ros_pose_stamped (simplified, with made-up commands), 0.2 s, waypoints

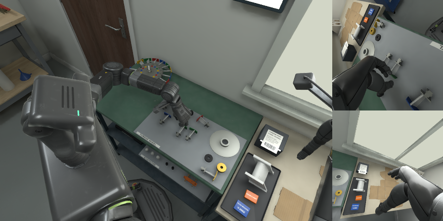R 502 -287 541, 0 0 -100, 100 0 0, 96, tips 15 -12 123, 21 106 124, 4 106 125, -13 107 122, -28 104 102. L 435 175 77, 13 31 -94, -22 94 28, 15, tips 15 -31 125, 23 -61 125, 6 -62 126, -10 -40 66, -22 -39 59. Base. Camera 101 -289 943, 29 52 -80, 87 -50 -1
right_pose: {position: {x: 0.5020, y: -0.2873, z: 0.5407}, orientation: {x: 0.707, y: 0.707, z: 0.000, w: 0.000}}
right_gripper: {position: 0.0960}
right_thumb: {thumb_x: 0.0149, thumb_y: -0.0120, thumb_z: 0.1231}
right_index: {index_x: 0.0211, index_y: 0.1056, index_z: 0.1242}
right_middle: {middle_x: 0.0039, middle_y: 0.1063, middle_z: 0.1253}
right_ring: {ring_x: -0.0125, ring_y: 0.1067, ring_z: 0.1216}
right_little: {little_x: -0.0282, little_y: 0.1044, little_z: 0.1022}
left_pose: {position: {x: 0.4353, y: 0.1746, z: 0.0774}, orientation: {x: -0.100, y: 0.980, z: 0.149, w: 0.082}}
left_gripper: {position: 0.0154}
left_thumb: {thumb_x: 0.0149, thumb_y: -0.0312, thumb_z: 0.1249}
left_index: {index_x: 0.0233, index_y: -0.0615, index_z: 0.1254}
left_middle: {middle_x: 0.0062, middle_y: -0.0617, middle_z: 0.1256}
left_ring: {ring_x: -0.0099, ring_y: -0.0401, ring_z: 0.0659}
left_little: {little_x: -0.0215, little_y: -0.0392, little_z: 0.0595}
base: {forward: 0.0000, left: 0.0000, turn_left: 0.000}

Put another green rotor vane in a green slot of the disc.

right_pose: {position: {x: 0.5020, y: -0.2880, z: 0.5405}, orientation: {x: 0.707, y: 0.707, z: 0.000, w: 0.000}}
left_pose: {position: {x: 0.4373, y: 0.1495, z: 0.0642}, orientation: {x: -0.168, y: 0.971, z: 0.150, w: 0.078}}
left_gripper: {position: 0.0155}
left_thumb: {thumb_x: 0.0149, thumb_y: -0.0313, thumb_z: 0.1249}
left_index: {index_x: 0.0231, index_y: -0.0618, index_z: 0.1254}
left_middle: {middle_x: 0.0061, middle_y: -0.0614, middle_z: 0.1256}
left_ring: {ring_x: -0.0099, ring_y: -0.0401, ring_z: 0.0661}
left_little: {little_x: -0.0215, little_y: -0.0395, little_z: 0.0597}
